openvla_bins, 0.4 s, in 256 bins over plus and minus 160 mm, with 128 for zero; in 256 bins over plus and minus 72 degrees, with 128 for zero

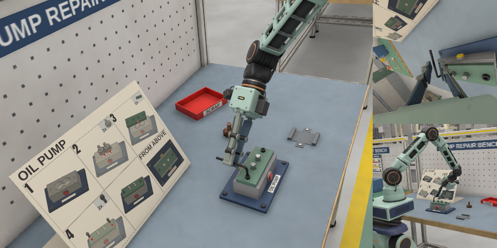R 120 89 900, -29 96 -2, 55 18 82, 22. Base. Camera 702, -11 -81 -57

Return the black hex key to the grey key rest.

131 127 129 108 123 142 41 128 128 128
